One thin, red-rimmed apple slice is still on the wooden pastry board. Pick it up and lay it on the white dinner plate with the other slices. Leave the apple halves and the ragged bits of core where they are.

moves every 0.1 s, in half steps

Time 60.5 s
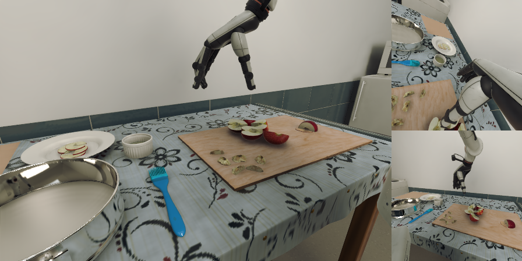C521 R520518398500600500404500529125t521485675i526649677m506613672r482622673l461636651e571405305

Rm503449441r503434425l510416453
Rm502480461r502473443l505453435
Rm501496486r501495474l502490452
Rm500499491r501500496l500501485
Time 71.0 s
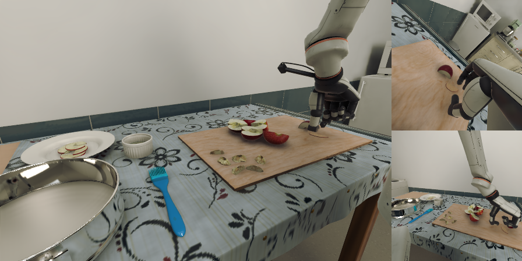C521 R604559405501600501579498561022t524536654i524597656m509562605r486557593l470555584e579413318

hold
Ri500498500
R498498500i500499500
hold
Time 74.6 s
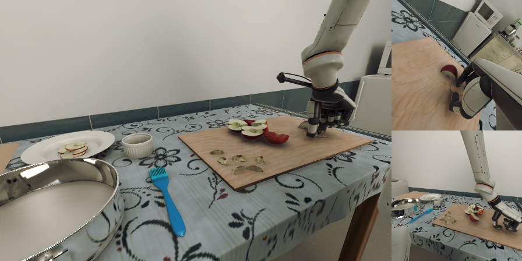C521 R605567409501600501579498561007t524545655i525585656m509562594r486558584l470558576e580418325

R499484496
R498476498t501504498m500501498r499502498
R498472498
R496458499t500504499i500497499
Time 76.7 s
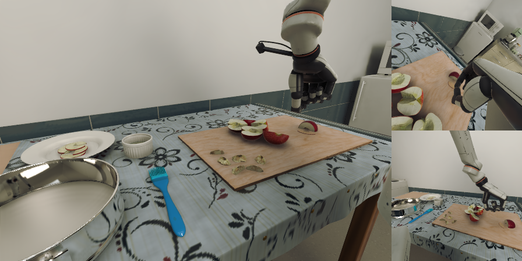C521 R585545408500600502575499567000t524563655i527581661m509562604r486557592l469555583e573407309

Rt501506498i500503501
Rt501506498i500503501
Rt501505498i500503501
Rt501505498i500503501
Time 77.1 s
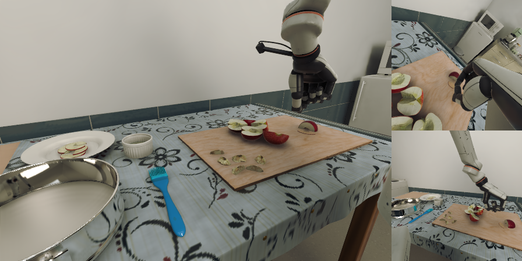C521 R585545408500600502575499567000t525569654i526586662m509562604r486557592l469555583e573407309

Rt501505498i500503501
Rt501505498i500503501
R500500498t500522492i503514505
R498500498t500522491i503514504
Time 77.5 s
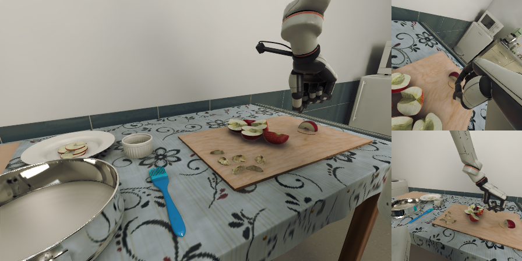C521 R585545408500600502575499567000t525578651i527595666m509562604r486557592l469555583e573407309

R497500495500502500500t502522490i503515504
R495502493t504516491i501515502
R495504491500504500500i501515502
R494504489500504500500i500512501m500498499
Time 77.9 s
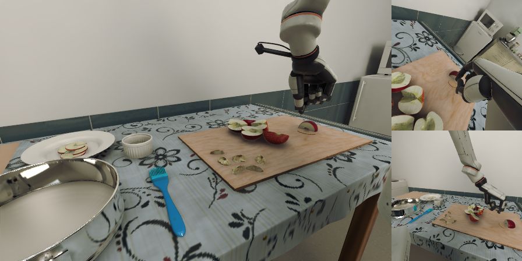C521 R584546407500600502576499565000t526592647i530616670m509565604r486557592l469555583e572407309

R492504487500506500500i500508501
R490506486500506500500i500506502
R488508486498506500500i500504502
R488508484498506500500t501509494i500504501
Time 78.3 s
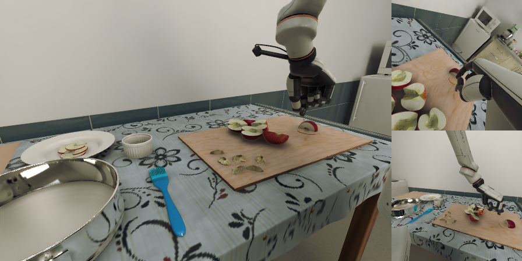C521 R582547404500600501579499562000t529597644i530626672m509564604r486557592l470555583e571408310

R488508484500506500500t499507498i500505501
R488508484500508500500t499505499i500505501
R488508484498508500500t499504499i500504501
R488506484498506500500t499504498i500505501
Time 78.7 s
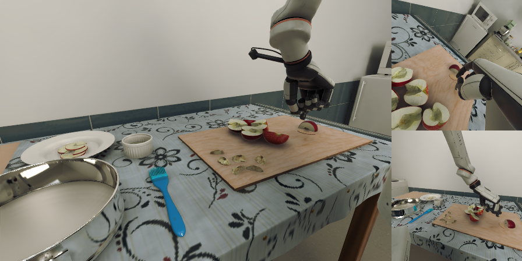C521 R580549401501600501582499558000t528599646i530631673m509563604r486557592l470555583e569408310

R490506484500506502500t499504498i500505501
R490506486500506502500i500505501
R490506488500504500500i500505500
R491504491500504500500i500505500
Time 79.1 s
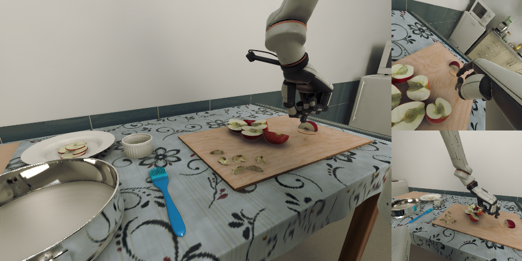C521 R578551399500600501584500554000t528599648i530638675m509563604r486557592l470555583e568408310

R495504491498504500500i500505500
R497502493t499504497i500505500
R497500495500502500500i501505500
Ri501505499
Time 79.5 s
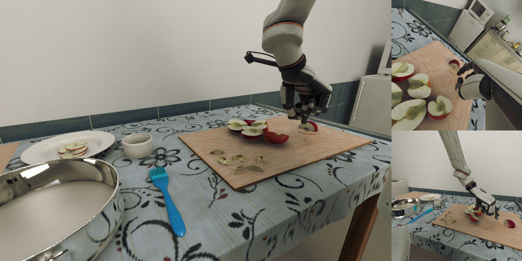C521 R576552397500600500585500552000t528599648i531646674m509563604r486557592l470555583e567409311

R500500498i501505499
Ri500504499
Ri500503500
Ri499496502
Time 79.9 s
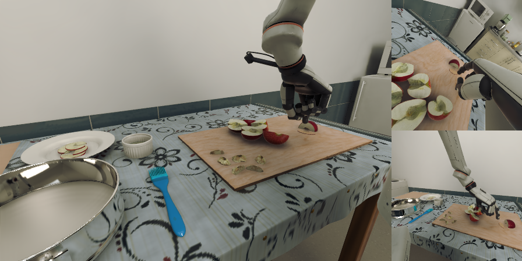C521 R576552397500600500586500552000t528599648i531652674m509563604r486557592l470555583e567409311

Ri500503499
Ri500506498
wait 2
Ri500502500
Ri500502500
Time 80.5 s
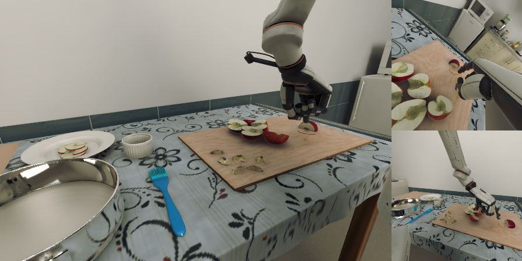C521 R576552397500600500586500552000t528599648i531658672m509563604r486557592l470555583e567409311

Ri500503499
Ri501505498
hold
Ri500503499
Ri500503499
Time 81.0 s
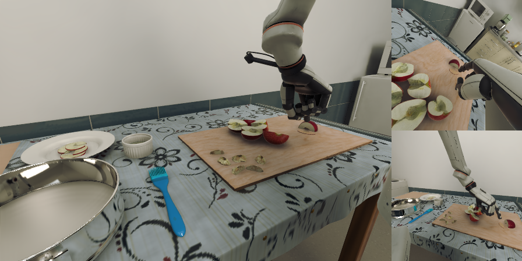C521 R576552397500600500586500552000t528599648i532663670m509563604r486557592l470555583e567409311

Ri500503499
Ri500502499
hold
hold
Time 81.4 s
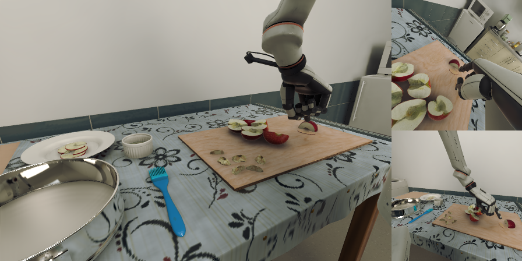C521 R576552397500600500586500552000t528599648i532665670m509563604r486557592l470555583e567409311

hold
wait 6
R503518507
R506536515500498502500
R506546515
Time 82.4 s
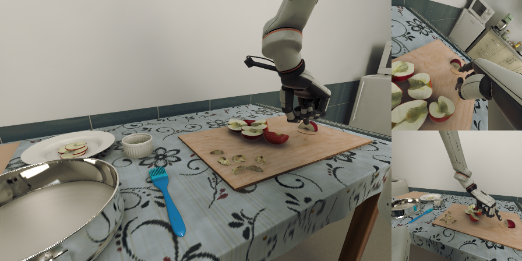C521 R577556399500600500585500552000t528599648i532665670m509563604r486557592l470555583e567411314

R505540509
R502532500
R503524494
R504514488
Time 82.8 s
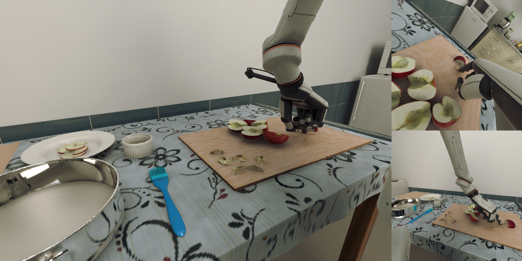C521 R578564400500600500585500553000t528599648i532665670m509563604r486557592l470555583e566415320

R507506479i501507496
R513504470i500507496
R517502466i499507496
R519500466i498506496
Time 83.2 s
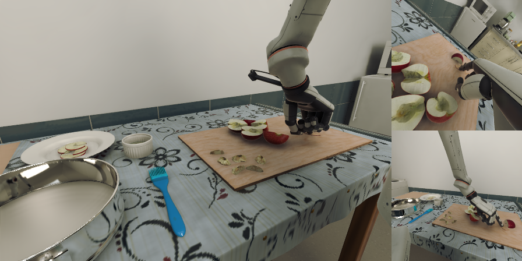C521 R580564396500600501585499553000t528599648i533671667m509563604r486557592l470555583e567414318

R519500466i498504497
R517498470498500500500i499495502
R514496476i501493504
R508488485i501494504
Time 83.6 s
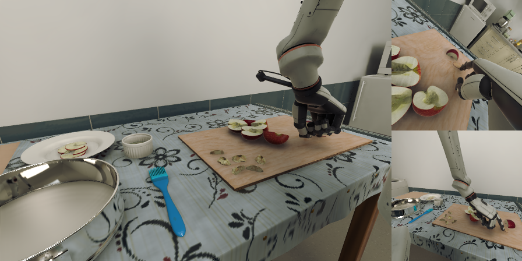C521 R584564389500600500585500553000t528599648i531670666m509563604r486557592l470555583e569411315

R503476492i501495503
R502468498i500499501
R504466501
R504478501
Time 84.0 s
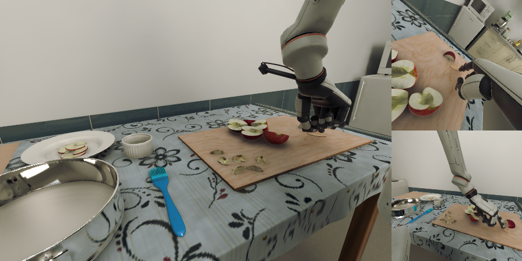C521 R585558388500600500585500553000t528599648i532668668m509563604r486557592l470555583e570408310

hold
hold
hold
R500498500
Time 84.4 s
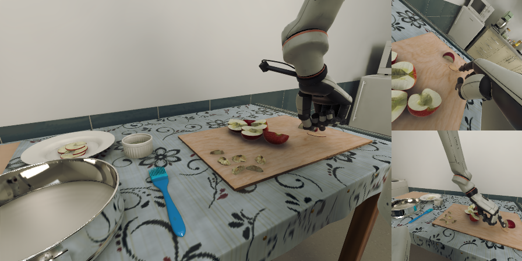C521 R585558388500600500585500553000t528599648i532668668m509563604r486557592l470555583e570408310

R501506506500492500500
R503524519500480500500
R505534519500480500500
R503532509502488500500
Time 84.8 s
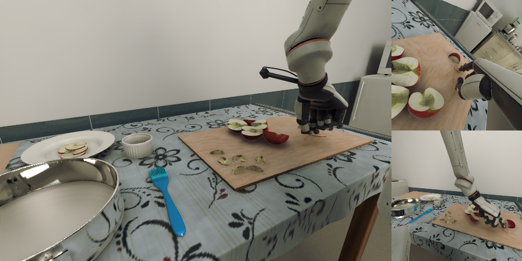C521 R586563392500600499578501562000t528599648i532668668m509563604r486557592l470555583e571410314

R503522496
R506512489i500499500
R511508483i501500500
R515506478i499497501
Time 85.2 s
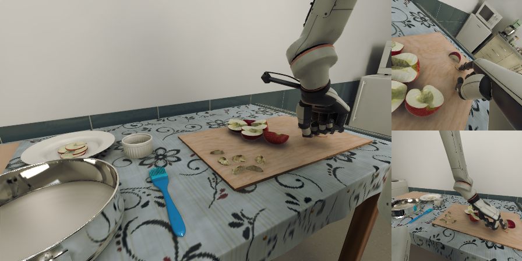C521 R587565390501600501577498563000t528599648i534671667m509563604r486557592l470555583e571411315

R516504476i498494503
R513504478i496491505
R511496481i495494503
R506484489i495494503
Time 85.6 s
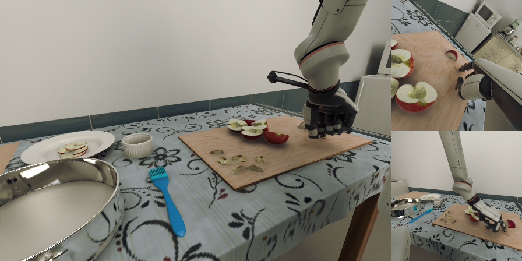C521 R590564387501600501577498563000t528599648i530665670m509563604r486557592l470555583e573409313

R503472494i497495502
R504466499i501500500
R506470501i503504498
hold
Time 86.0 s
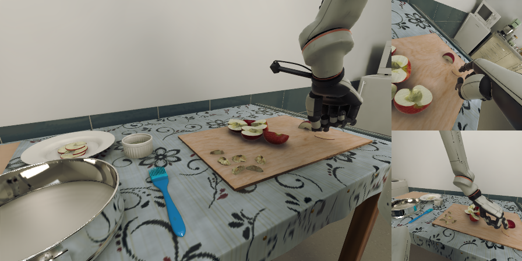C521 R591558387500600501578500563000t528599648i530665669m509563604r486557592l470555583e574406308

R500496500
Ri501501499
Ri501501500
R504498503t497461508i490469509m500499502r500500502l500500502
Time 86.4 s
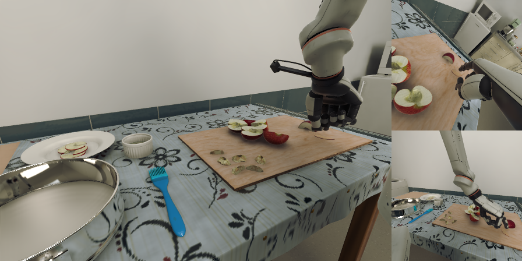C521 R591558387500600500578500563000t528597648i531666669m509563604r486557592l470555583e574406307

R513496510t496438507i489462510
R520496517i493470506m500499501
R521496519i499484501
R524498518500498500500i500489500
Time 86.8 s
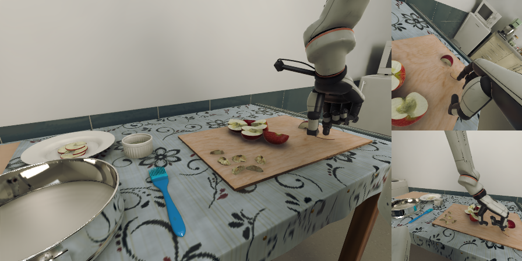C521 R595557391500600500578500563034t524538655i521625678m509562605r486557594l469555585e576407309

R522498517i500490500
R521498519502498498500i500489498
R520500517t500498500i500489492
R522502517t500497500i501488483
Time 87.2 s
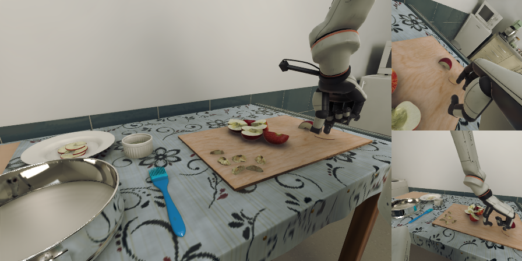C521 R599557394500600500577500564029t524536655i521611675m509562605r486557594l469555585e578408311

R522502517i502489482
R520502515500498498500i502490488
R518502515i501497496
R514502512i501497499
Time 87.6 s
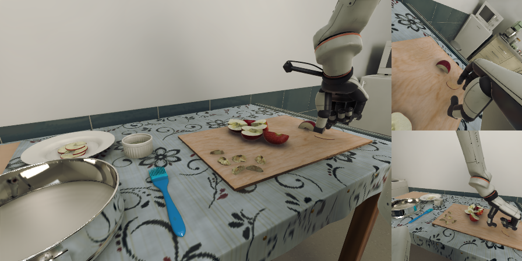C521 R604559399501600500576500565025t524534655i524598657m509562605r486557594l469555585e580410314

R511502510t499499503i501497499l501500499
R509502507t500507500i502490496m500500497r500500497l501501497
R507502505t501506498i500497499m500500499r500500499l501500499
R506500503502500500500t502513495i501492498m500500497r500501497l500500498
